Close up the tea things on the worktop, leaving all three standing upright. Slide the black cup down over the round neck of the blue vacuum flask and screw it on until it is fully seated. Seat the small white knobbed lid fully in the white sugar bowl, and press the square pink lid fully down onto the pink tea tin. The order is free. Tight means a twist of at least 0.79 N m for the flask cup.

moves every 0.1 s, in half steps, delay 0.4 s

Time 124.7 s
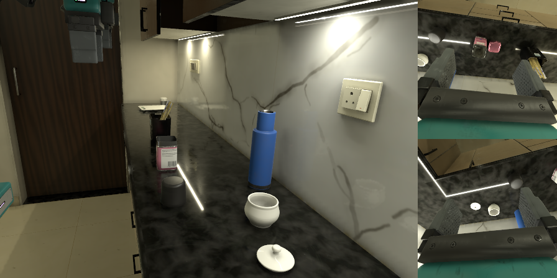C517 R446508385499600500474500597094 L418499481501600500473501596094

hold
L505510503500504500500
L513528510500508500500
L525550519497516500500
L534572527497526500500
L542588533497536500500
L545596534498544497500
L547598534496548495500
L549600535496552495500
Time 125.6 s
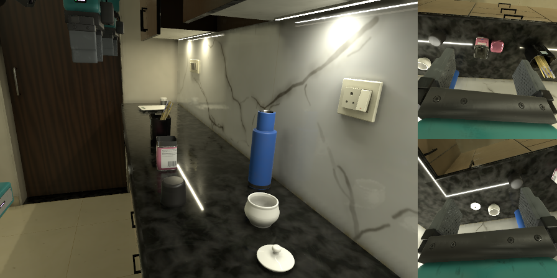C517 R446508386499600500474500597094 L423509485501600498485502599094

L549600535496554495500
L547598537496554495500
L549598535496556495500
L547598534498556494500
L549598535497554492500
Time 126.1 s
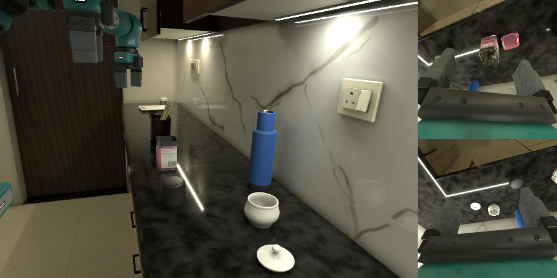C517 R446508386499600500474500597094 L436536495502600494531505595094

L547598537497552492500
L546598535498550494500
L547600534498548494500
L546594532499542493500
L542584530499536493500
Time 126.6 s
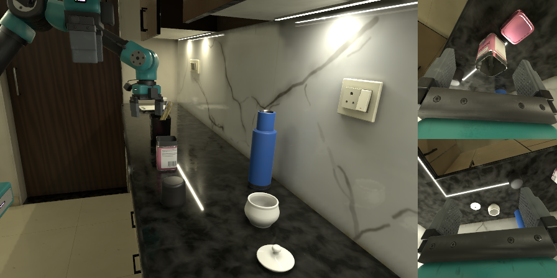C517 R446508386499600500474500597094 L449563505504599490574504567094

L533564525499526496500
L522548518499516498500
L513526510500508497500
L505508503
hold
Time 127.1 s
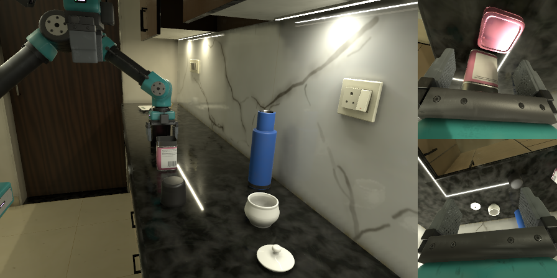C517 R446508386499600500474500597094 L461587513504599487594501535094

L500500500
hold
L500510503
L499524506
L499536506498502501500
L499538506
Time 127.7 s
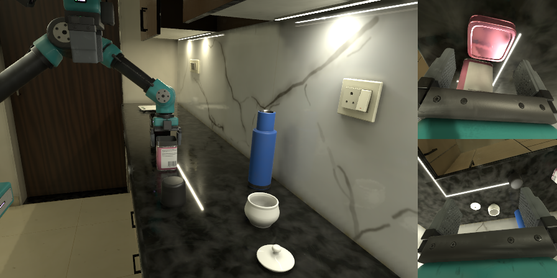C517 R446508386499600500474500597094 L462590514505599487595500532094

L501534504
L500530500500500500460
L500520500500500500460
L500508500500500500460
L500502500500500500460
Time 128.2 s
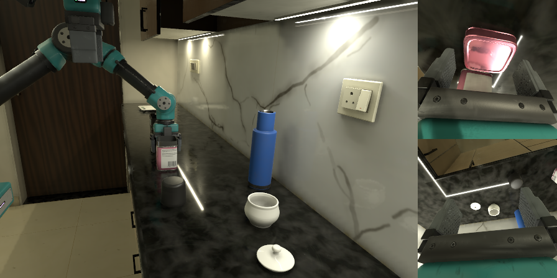C517 R446508386499600500474500597094 L462599516504599486595500531094

L500500500500500500490
L497488500500500500490
L496468501500500500490
L482446499500496500500
L460432498500490500500
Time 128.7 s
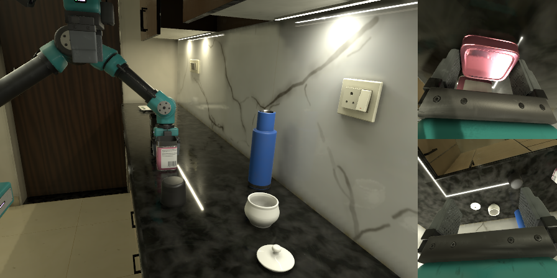C517 R446508386499600500474500597094 L462601516504599486595501531081

L440418499500482500500
L428416499500478503500
L428416496500478503500
L435420495500478503500
L458426490500490503500
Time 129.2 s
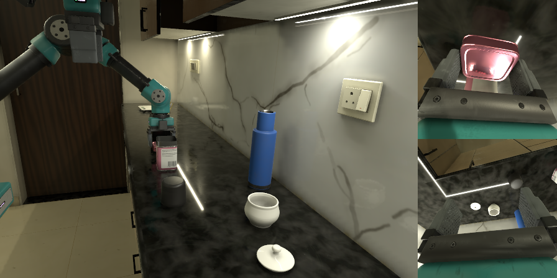C517 R446508386499600500474500597094 L454586516505599487592500538081

L491438479498508501500
L525446464498526501500
L555456454500540500500
L579478442500536500500
L585508440499518498500
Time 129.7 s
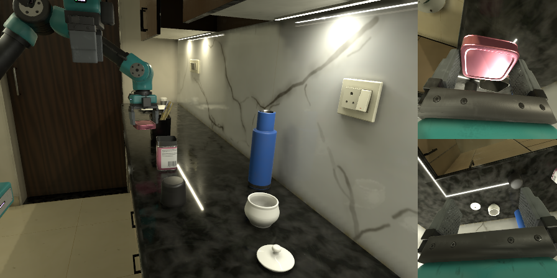C517 R446508385499600500474500597094 L441565513505599487588501548081

L585528443500506497500
L577536449500502497500
L563534457500502497500
L543526471
L523514484
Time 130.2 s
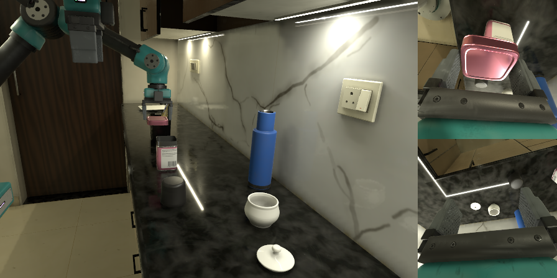C517 R446508386499600500474500597094 L461562498503599486597501526081

hold
L502500499
hold
hold
L490506503500502500500
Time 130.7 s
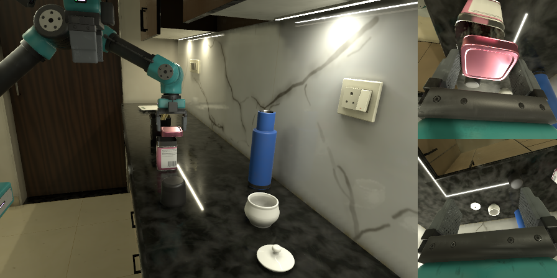C517 R446508386499600500474500597094 L471568491504599486597500525081

L474512506
L474518506500502500500
L485522504501502502500
L496522501
L497518500
L500512500
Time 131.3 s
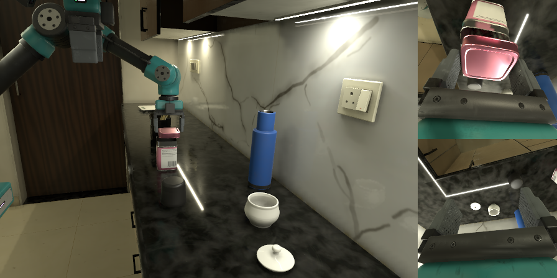C517 R446508386499600500474500597094 L467570492504599486597500524081

hold
hold
L499506498
L499502498
L499506498
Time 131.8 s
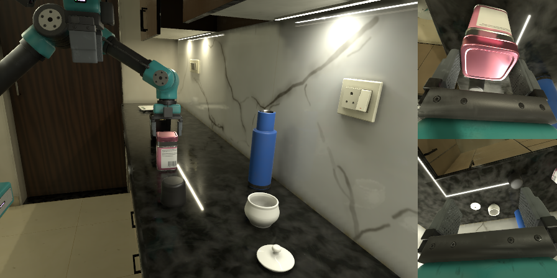C517 R446508386499600500474500597094 L467573492503599486597501524081

L499510498
hold
hold
L500504497
L499502498
L499504498
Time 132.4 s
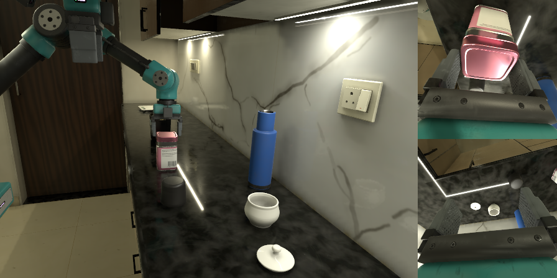C517 R446508385499600500474500597094 L466573492502599486597501524081

L499506498
hold
hold
hold
L500504500
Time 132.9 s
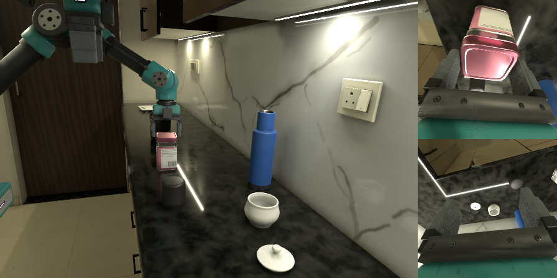C517 R446508385499600500474500597094 L466574492503599487597500524081

L500512500
L500520500
L500522500
L500522500
L500526500
hold
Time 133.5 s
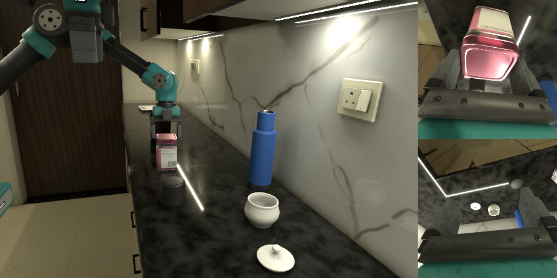C517 R446508386499600500474500597094 L466576492503599487597500524081

L502526499
hold
L502526499
hold
hold
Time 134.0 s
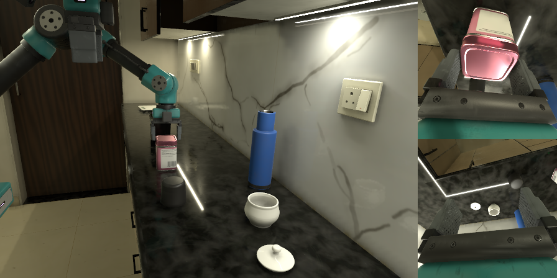C517 R446508385499600500474500597094 L466577492503599486597500524081

L500508500
L500498500500500500513
L500496500
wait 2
R503502500500500500460 L500496500
R516514498500500500460 L500484500
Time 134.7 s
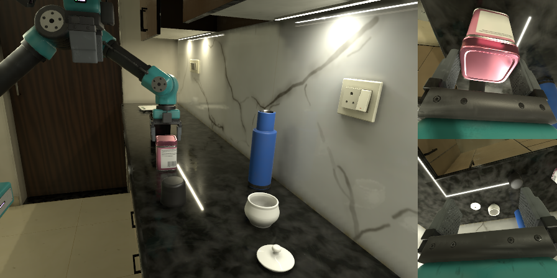C517 R446508385499600500474500597094 L466577492503599487597500523089

R532528495500502497460 L502470499
R554546490500504497460 L503450500
R570560488500504497465 L501436502
R581572487499504496500 L500428500
R586576486499504493500 L500428500
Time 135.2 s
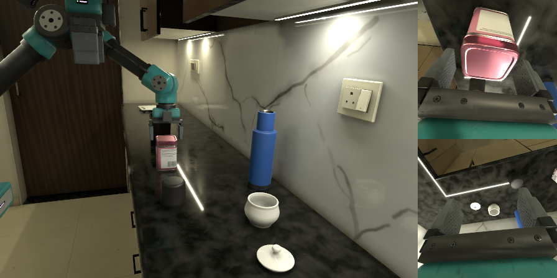C517 R448510385500600500474500597080 L466575492503599487597500524094

R588576486501506492500 L500442500
R590576485501506492500 L500456500
R588576486501506492500 L500478500
R588576486501506492500 L500494500
R591578486501506492500
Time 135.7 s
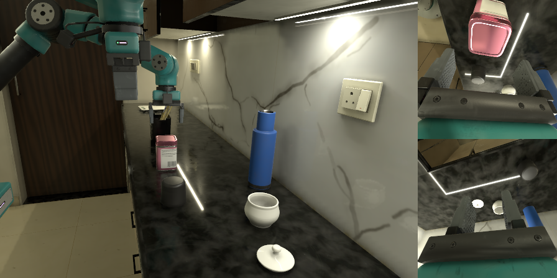C517 R468528382504600500478501598040 L466557492503599487597500524094

R590576485501506492500
R590576485501508492500
R591578486501508492500
R588576486501506492500
R591578486502506493500
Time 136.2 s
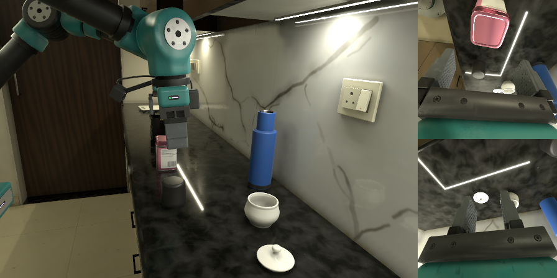C517 R493550378510599500484501599040 L466553492503599487597500524094

R591576486502506493500
R588574486502504493500
R584572487501504494500
R574564490501504494500
R557548491
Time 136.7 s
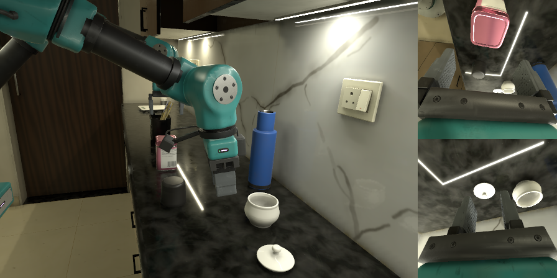C517 R517571373516599501490500600040 L466553492503599487597500524094

R536530494500502497500
R519514498
hold
hold
hold
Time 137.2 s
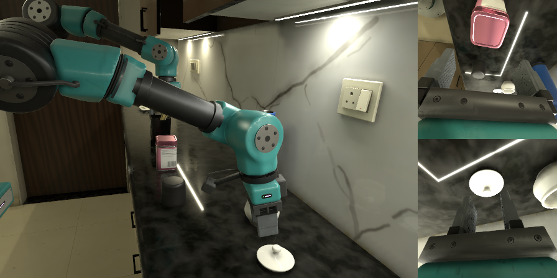C517 R536587370520598502493500600040 L466553492503599487597500524094

R514512502499500498500
R527524502
R528538500
R521538501
R513540500
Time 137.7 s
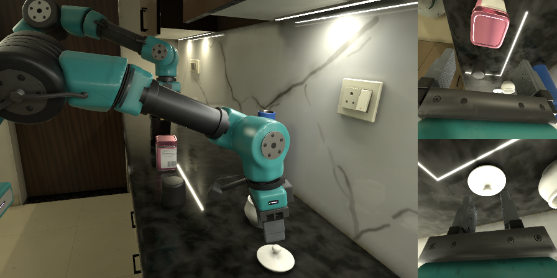C517 R538589370521598501494500600040 L466553492503599487597500524094

R504532499
R500518500
hold
R500500500
R500500500502500499460
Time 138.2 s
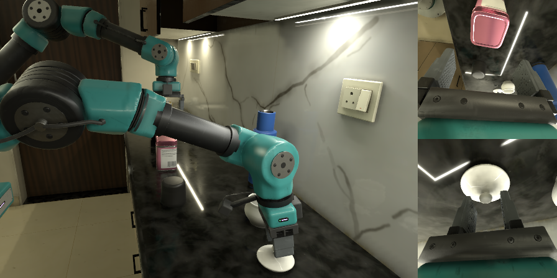C517 R543599370521598501494500600040 L466553492503599487597500524094

hold
hold
R500502500
hold
hold
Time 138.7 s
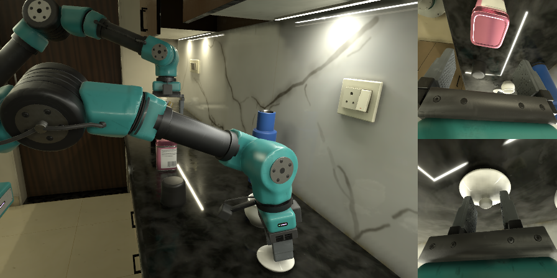C517 R543600370521598502494500600030 L466553492503599487597500524094

R500498500
R498482501
R497460505500498500500
R489438522500490500500
R481426538498482501500
R476426544498476501500
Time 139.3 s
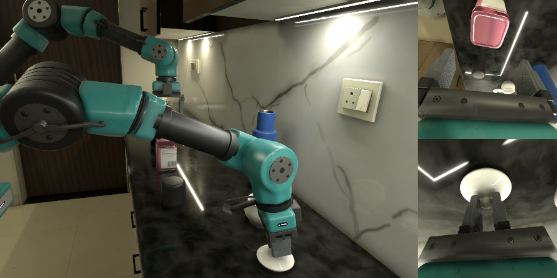C517 R543599370521598502494500600018 L466553492503599487597500524094

R477438541500476500500
R480460536500484500500
R484478528500490500500
R492494516
R498498504
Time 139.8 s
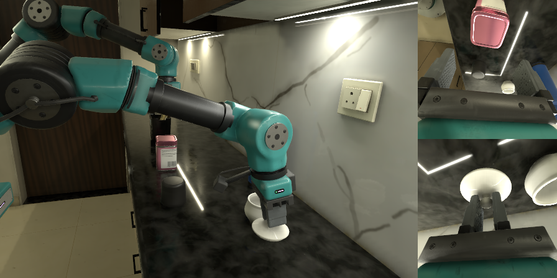C517 R539582378521598504480500598018 L466553492503599487597500524094

hold
hold
R505500516
R511502537
R516504562
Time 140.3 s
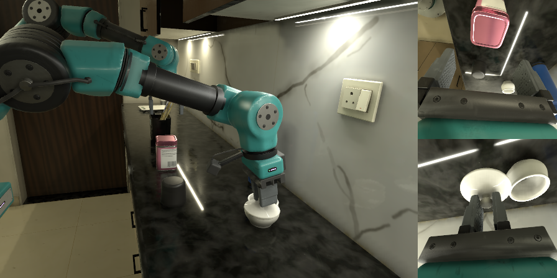C517 R536578383521598505473500596018 L466553492503599487597500524094

R520502573
R520504576
R518506568
R512510547
R506514526
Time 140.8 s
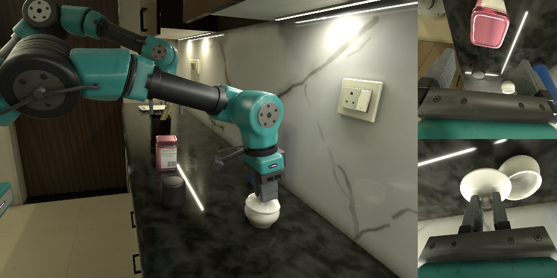C517 R539578393520598505473500596018 L466553492503599487597500524094

R504518512
R502522503
R502522499
R500516500
R500510500
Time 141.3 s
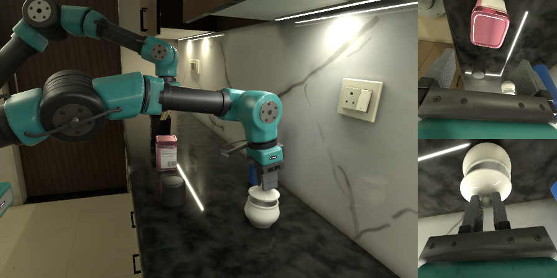C517 R542581406521598505473500596018 L466553492503599487597500524094

hold
hold
R500502500500500500522
hold
hold
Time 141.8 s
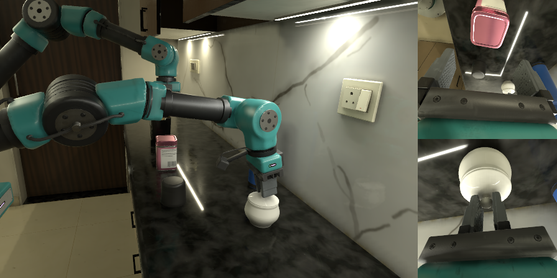C517 R542585406521598505473500596018 L466553492503599487597500524094

hold
hold
hold
R500488500
R498470501
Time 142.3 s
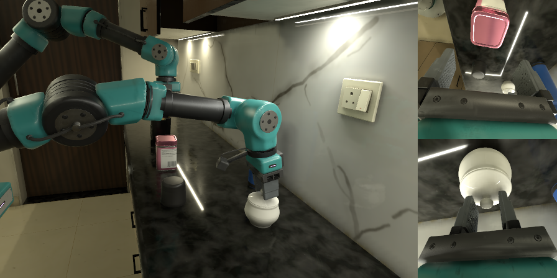C517 R542586406521598506473500596040 L466553492503599487597500524094

R488462504498492501540
R473470508496480501540
R456482515491462502540
R436494523487442503540
R423504528485426504535
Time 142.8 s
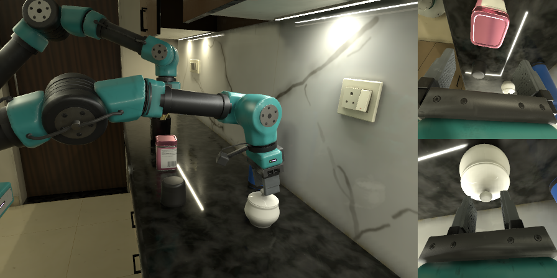C517 R541580407520598506471500596041 L466553492503599487597500524094

R417508528484416505500
R418508529484408505500
R423506528485406504500
R424506527487404506500
R423506528488402507500
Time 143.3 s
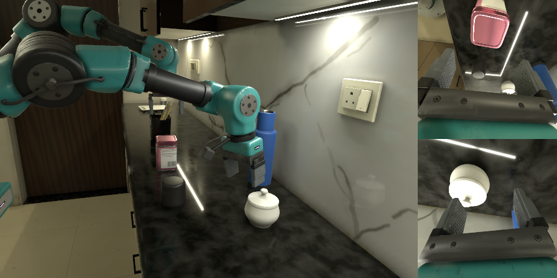C517 R524579413515599504423509564086 L466553492503599487597500524094

R423508525488406507500
R420508528489404506500
R420506528492406506500
R420506528493414508500
R424506527496428508500
